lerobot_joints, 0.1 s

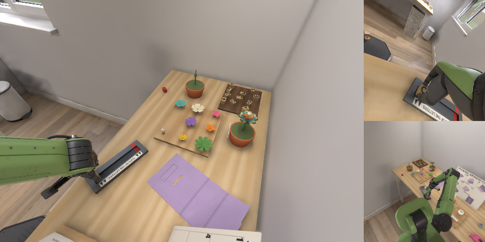R joints -54 127 90 35 61, 458 -393 35, 4 -15 -99, 29 95 -13, 11, tips 15 29 125, 15 66 125, 6 45 64, -10 42 58. Torso joints 623. Base. Camera 363 -756 565, 60 30 -74, 44 -90 -1
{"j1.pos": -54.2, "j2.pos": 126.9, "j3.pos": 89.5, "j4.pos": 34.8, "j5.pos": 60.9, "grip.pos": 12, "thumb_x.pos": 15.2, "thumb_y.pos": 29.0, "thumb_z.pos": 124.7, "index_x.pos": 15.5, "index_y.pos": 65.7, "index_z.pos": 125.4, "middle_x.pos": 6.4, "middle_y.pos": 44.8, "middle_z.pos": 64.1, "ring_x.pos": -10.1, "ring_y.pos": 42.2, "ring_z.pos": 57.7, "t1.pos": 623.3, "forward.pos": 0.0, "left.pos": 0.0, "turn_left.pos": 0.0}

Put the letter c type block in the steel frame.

{"j1.pos": -53.9, "j2.pos": 126.3, "j3.pos": 90.4, "j4.pos": 33.5, "j5.pos": 60.1, "grip.pos": 0, "thumb_x.pos": 16.5, "thumb_y.pos": 36.2, "thumb_z.pos": 122.4, "index_x.pos": 16.2, "index_y.pos": 58.9, "index_z.pos": 123.9, "middle_x.pos": 6.4, "middle_y.pos": 44.9, "middle_z.pos": 64.0, "ring_x.pos": -10.1, "ring_y.pos": 41.8, "ring_z.pos": 58.0, "t1.pos": 623.1, "forward.pos": 0.0, "left.pos": 0.0, "turn_left.pos": 0.0}
